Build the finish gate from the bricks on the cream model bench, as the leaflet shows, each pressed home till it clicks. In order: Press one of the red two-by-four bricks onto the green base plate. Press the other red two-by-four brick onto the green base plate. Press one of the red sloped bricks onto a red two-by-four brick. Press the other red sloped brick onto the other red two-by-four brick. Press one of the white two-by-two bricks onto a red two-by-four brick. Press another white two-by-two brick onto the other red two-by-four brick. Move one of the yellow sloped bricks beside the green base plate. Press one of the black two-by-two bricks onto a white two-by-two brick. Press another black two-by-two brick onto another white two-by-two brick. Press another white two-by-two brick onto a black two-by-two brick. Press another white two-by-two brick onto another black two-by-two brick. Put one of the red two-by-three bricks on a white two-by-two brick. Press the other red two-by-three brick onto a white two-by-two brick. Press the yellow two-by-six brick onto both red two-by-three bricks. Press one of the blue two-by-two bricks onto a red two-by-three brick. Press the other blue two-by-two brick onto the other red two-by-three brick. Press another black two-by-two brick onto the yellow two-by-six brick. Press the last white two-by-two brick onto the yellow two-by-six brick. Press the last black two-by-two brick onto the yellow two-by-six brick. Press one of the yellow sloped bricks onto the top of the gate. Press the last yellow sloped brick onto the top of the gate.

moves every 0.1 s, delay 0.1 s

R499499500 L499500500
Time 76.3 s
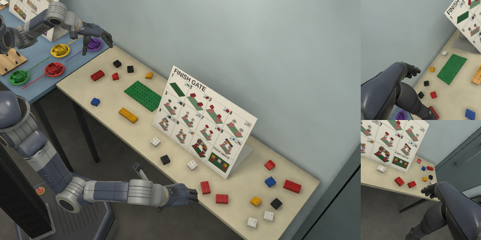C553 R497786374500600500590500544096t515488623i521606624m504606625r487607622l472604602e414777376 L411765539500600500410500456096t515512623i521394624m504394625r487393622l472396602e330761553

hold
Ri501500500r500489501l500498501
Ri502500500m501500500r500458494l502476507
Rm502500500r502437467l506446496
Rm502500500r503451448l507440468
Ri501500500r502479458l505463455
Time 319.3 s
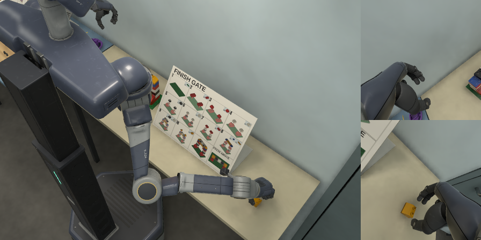C553 R574824396512598487574500567043t515517625i524575625m506576625r490540566l478539559e475764378 L419758572500600500427500431041t515481624i524425625m506425625r490460566l479461560e356764528

R499519501t500505500i500497501m500496501
R499516500500501500500t500506500i500496501
R499510499i500496500m500495500
R499504499t500505500i500494500m500494500
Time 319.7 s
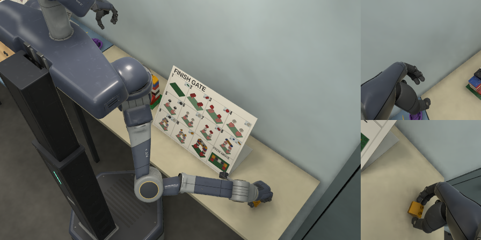C553 R574831396511598487574500567035t515522625i524572626m506572626r490540566l478539559e475765380 L419758572500600500427500431041t515481624i524425625m506425625r490460566l479461560e356764528

R499501500t500505500i500494500m500494500
R499500500t500505500i500495500m500494500
Rt500506498i500497499m500497498
Rt502519494i499492497m500492496r500500498l501500499
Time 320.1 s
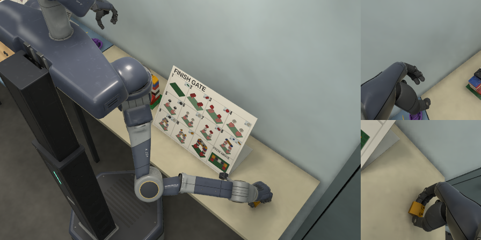C553 R574831396512598487574500567028t515524625i524568626m506567626r490540566l478539559e475765380 L419758572500600500427500431041t515481624i524425625m506425625r490460566l479461560e356764528

Rt503530489i498486496m499487494r500500497l501500497
Rt504533488i498484495m499484494r500500497
Rr500500497l501500497
Rr500500497
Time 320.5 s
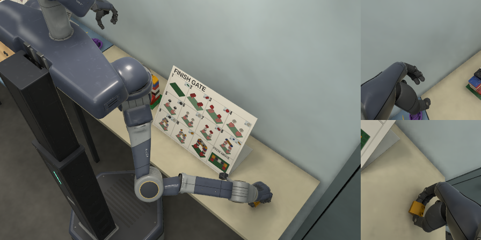C553 R574832396512598487574500567026t515526624i524567625m506567625r490540563l479539556e475765380 L419758572500600500427500431041t515481624i524425625m506425625r490460566l479461560e356764528

R499496500t503531488r500500497l500501498
R499493500r500500497l500500498
R499487499
R498482500m499484493r500501497l500501498
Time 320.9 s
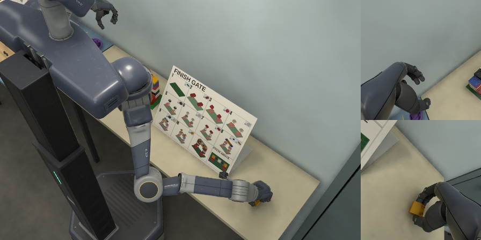C553 R574830396511598487574500567025t515527624i524567625m506567625r490540559l479540554e475765380 L419758572500600500427500431041t515481624i524425625m506425625r490460566l479461560e356764528

R492480505500498501500
R484481512500497502500e488502501
R474480521500497502500r499501499l500501499
R467479527500497502500
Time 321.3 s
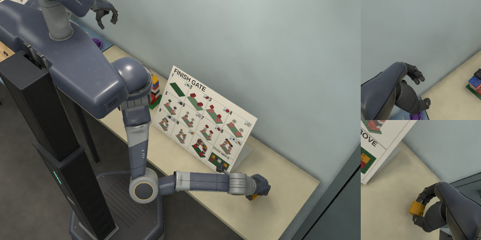C553 R567820402510599487572502569025t515527624i524567625m506567625r490541557l479541552e469765380 L419758572500600500427500431041t515481624i524425625m506425625r490460566l479461560e356764528

R463479530499497503500
R461480532499497503500r500501499
R461481533500498502500
R461481533500498502500
